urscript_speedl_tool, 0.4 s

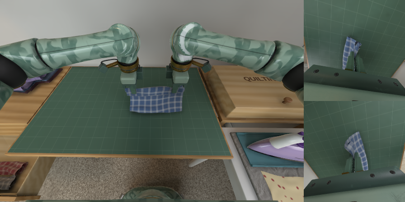R 95 349 341, 0 100 7, -1 7 -100, 4. L -77 352 338, 0 100 6, 1 -6 100, 4. Base. Head 0 52. Camera 1284, 0 78 62, 100 0 0

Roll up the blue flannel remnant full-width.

speedl(in_tool([0.001, -0.079, 0.085, -0.03, 0.00, 0.02]), a=5) # right
rq_move(255) # right
speedl(in_tool([-0.001, 0.078, 0.085, 0.02, 0.00, 0.00]), a=5) # left
rq_move(255) # left
set_base([0.000, 0.000, 0.000])
set_head([0.00, 0.00])
